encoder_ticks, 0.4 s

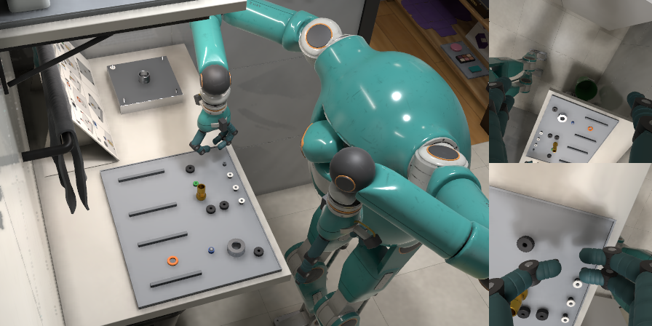R joints 71 77 -58 135 -93 88 62, 329 -232 61, 0 -1 -100, -98 -20 1, 17, tips 0 -18 129, 12 17 131, -12 16 130. L joints 112 96 -64 115 -58 109 66, 339 320 320, -1 0 -100, 96 26 -1, 126, tips 0 75 145, 12 -74 147, -12 -74 147. Torso joints 469. Base. Camera 849 885 1350, -33 -59 -74, -90 42 6
2852,2927,1383,3587,993,3047,2757,17,0,-18,129,12,17,131,-12,16,130,3324,3136,1316,3352,1386,3293,2803,126,0,75,145,12,-74,147,-12,-74,147,469,0,0,2048

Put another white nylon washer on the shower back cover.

2890,2778,1327,3608,937,3081,2849,18,0,-17,129,12,17,131,-12,17,130,3324,3136,1317,3352,1387,3293,2803,126,0,75,145,12,-74,147,-12,-74,147,468,0,0,2048
